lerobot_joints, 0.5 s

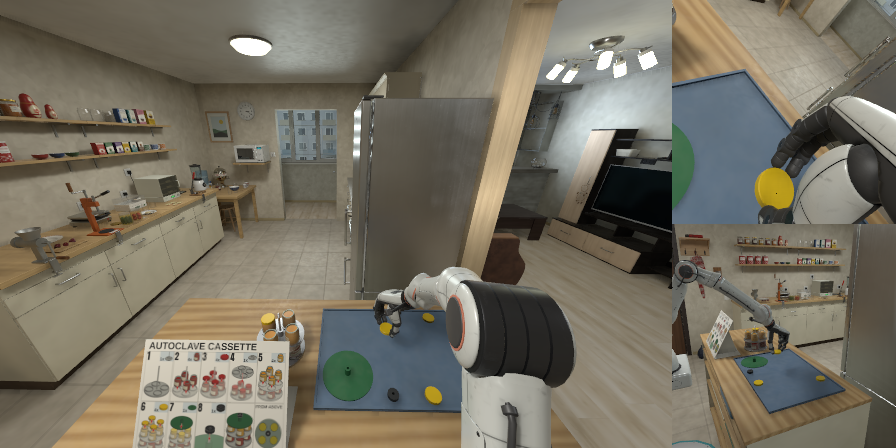R joints 12 23 104 37 32 -77, 694 -42 135, 1 -1 -100, 93 37 0, 47, tips 22 31 176, 34 99 178, 9 99 178, -14 59 83, -31 58 75. Torso joints 574. Base. Camera 35 156 819, 93 0 -37, 0 -100 0
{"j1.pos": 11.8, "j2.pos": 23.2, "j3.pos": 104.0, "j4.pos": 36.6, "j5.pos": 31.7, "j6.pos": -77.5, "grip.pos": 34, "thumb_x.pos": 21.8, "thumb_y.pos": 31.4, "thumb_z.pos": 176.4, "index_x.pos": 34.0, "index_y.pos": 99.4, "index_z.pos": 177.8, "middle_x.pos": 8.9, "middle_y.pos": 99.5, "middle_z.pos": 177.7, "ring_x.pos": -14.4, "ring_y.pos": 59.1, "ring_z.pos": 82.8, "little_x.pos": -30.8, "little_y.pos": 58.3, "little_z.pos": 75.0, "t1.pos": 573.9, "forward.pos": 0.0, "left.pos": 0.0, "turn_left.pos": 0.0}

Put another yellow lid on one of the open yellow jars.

{"j1.pos": 1.6, "j2.pos": 19.8, "j3.pos": 103.0, "j4.pos": 31.1, "j5.pos": 37.7, "j6.pos": -76.2, "grip.pos": 23, "thumb_x.pos": 21.9, "thumb_y.pos": 36.3, "thumb_z.pos": 175.6, "index_x.pos": 33.7, "index_y.pos": 97.0, "index_z.pos": 177.3, "middle_x.pos": 8.9, "middle_y.pos": 97.2, "middle_z.pos": 177.1, "ring_x.pos": -14.2, "ring_y.pos": 58.6, "ring_z.pos": 83.2, "little_x.pos": -30.0, "little_y.pos": 57.8, "little_z.pos": 75.3, "t1.pos": 573.9, "forward.pos": 0.1, "left.pos": 0.0, "turn_left.pos": 0.0}
